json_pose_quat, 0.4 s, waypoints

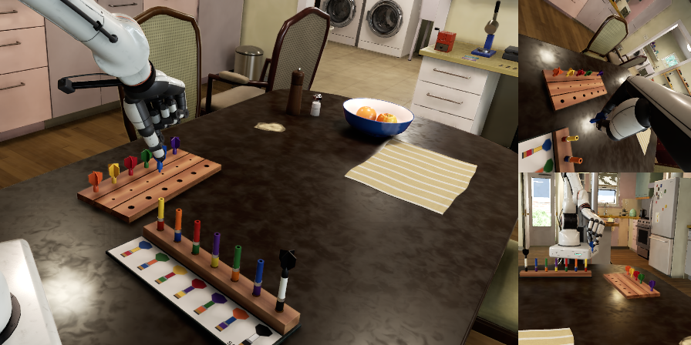R 462 271 209, 27 -8 -96, 47 88 6, 0, tips 22 53 176, 23 78 178, 9 64 89, -15 61 80, -31 60 72. Camera 102 -638 659, 50 74 -45, 85 -51 11
{"arm": {"position": [0.462, 0.271, 0.209], "rotation": [0.143, 0.241, 0.960, -0.007], "gripper": 0.000, "thumb": [0.022, 0.053, 0.176], "index": [0.023, 0.078, 0.178], "middle": [0.009, 0.064, 0.089], "ring": [-0.015, 0.061, 0.080], "little": [-0.031, 0.060, 0.072]}}

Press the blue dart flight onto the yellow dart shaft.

{"arm": {"position": [0.448, 0.234, 0.190], "rotation": [0.143, 0.273, 0.951, -0.017], "gripper": 0.001, "thumb": [0.026, 0.084, 0.163], "index": [0.029, 0.047, 0.164], "little": [-0.030, 0.059, 0.073]}}
